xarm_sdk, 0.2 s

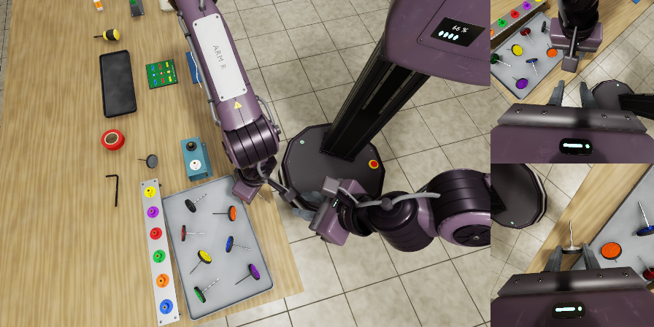R 426 -296 39, 0 0 -100, 97 -23 0, 39. L 454 -177 155, -13 -56 -82, -97 22 0, 30. Camera 618 -242 703, -36 -14 -92, -34 94 -1
right.set_servo_cartesian([426.0, -296.4, 39.1, -180.0, -0.1, 77.0])
right.set_gripper_position(299)
left.set_servo_cartesian([453.9, -177.0, 154.7, -179.9, -35.0, -103.0])
left.set_gripper_position(232)

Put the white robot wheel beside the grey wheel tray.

right.set_servo_cartesian([425.8, -297.0, 31.9, -180.1, -0.4, 76.9])
right.set_gripper_position(222)
left.set_servo_cartesian([453.8, -176.9, 154.7, -179.9, -35.0, -103.0])
